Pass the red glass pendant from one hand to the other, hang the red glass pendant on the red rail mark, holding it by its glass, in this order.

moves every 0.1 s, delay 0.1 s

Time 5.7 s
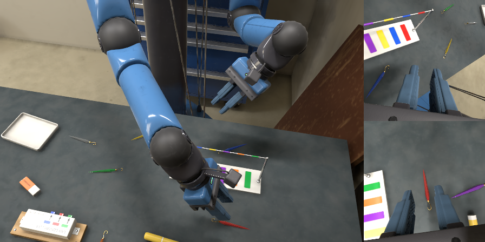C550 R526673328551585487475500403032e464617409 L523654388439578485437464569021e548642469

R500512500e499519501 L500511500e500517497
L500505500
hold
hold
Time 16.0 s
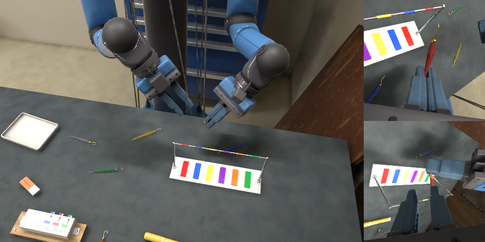C550 R500648384560577478578451540036e442647459 L516666384439575474433469568004e546647477

R483502501501500503537 L490507489485490502500
L491507489484490502500
R499500499 L491508490484489502500
L491508490484489502500
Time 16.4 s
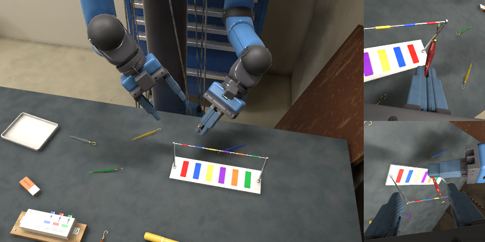C550 R494648384557579479579453539080e442647459 L511669379443565449424483563004e546647489

L492508490485490501500
L492507490485490501500
L493509490484490502500
L494510490484490502500
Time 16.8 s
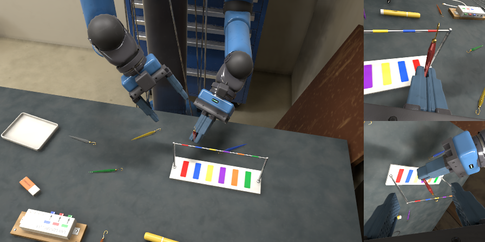C550 R494648384557579479579453539080e442647459 L507673375451549428415494553004e548646497

L494511492488492501500
L494512493494495500500
L496510494498498500500
L498505497
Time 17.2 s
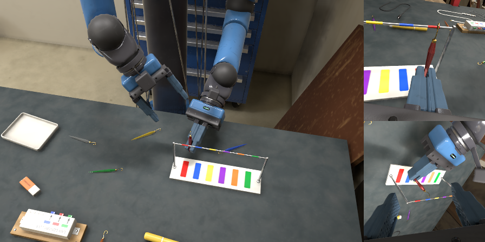C550 R494648384557579479579453539080e442647459 L505678371459538417411500545004e549646496

hold
hold
hold
hold
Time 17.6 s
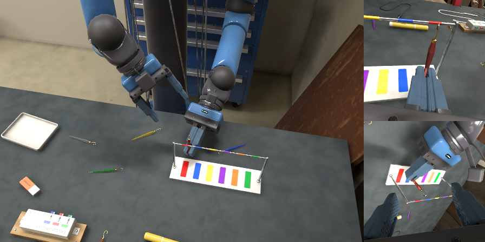C550 R494648384557579479579453539080e442647459 L505679371459538417411500545004e549646496

hold
L501500500
hold
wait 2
L497499494499498500500
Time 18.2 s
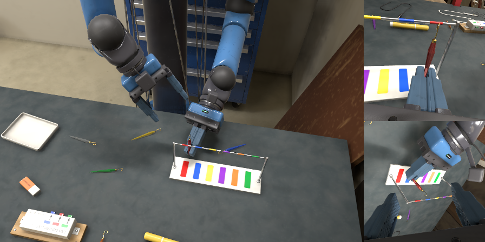C550 R494648384557579479579453539080e442647459 L505679371459538417411500545004e549646496

L494498489499496499500
L494498488499497499500
L496500491
L497501494
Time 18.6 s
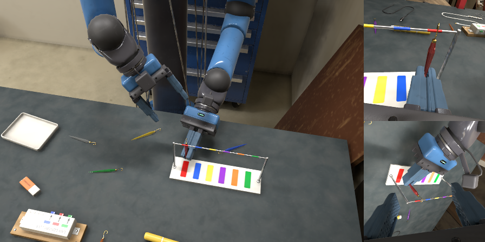C550 R494648384557579479579453539080e442647459 L503678366462537415409501541004e549647492

L498501496
L499503498
L500503499
L500503499
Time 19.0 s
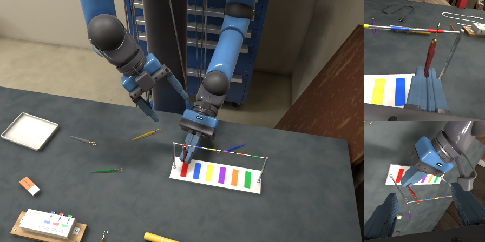C550 R494648384557579479579453539080e442647459 L502679365462537415409501541004e548647490

L500504500
L500503500
hold
hold
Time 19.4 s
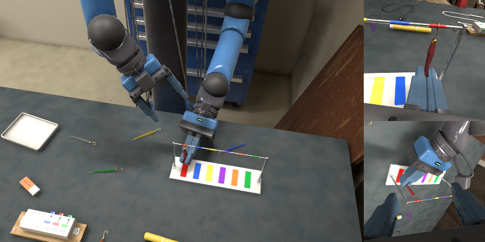C550 R494648384557579479579453539080e442647459 L502681365462537415409501541004e548647490

L500500500500500500511
hold
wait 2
L501499502
L503497508502500499500
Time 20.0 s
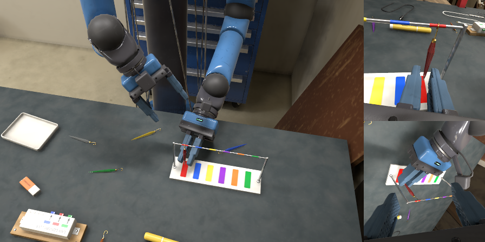C550 R494648384557579479579453539080e442647459 L502681365462537415409501541015e548647490

L506495515505500498500
L509491521508500497500
L511488524510500496535
L511486524510499495500
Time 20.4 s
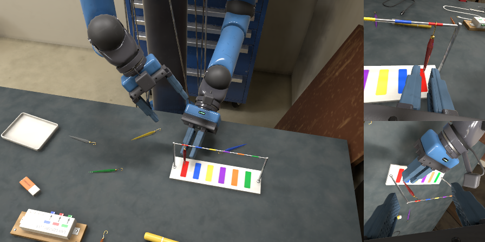C550 R494648384557579479579453539080e442647459 L505678372464546419409501541015e550646497

L510486522509500496500
L507488518508500497500
L505490514506500497500
L503493507503500498500
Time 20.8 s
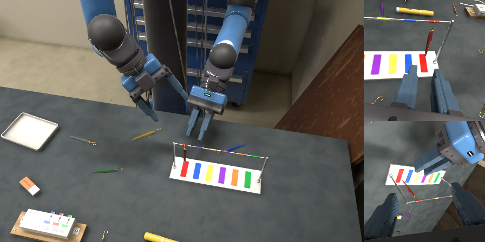C550 R494648384557579479579453539080e442647459 L509672381467558425409501541038e552645502

L501498502
L500500500
hold
hold
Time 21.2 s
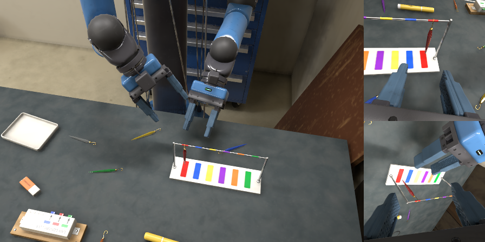C550 R494648384557579479579453539080e442647459 L510671382468559426409501541050e552645502

hold
hold
hold
hold
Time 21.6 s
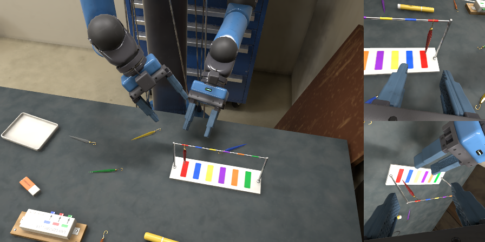C550 R494648384557579479579453539080e442647459 L510671382468559426409501541050e552645502

hold
hold
hold
hold
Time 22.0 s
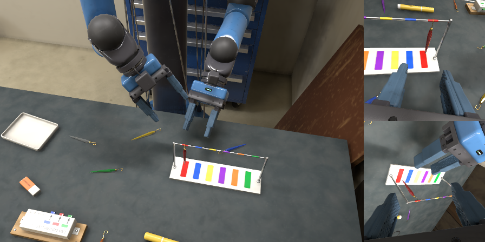C550 R494648384557579479579453539080e442647459 L510671382468559426409501541050e552645502

done
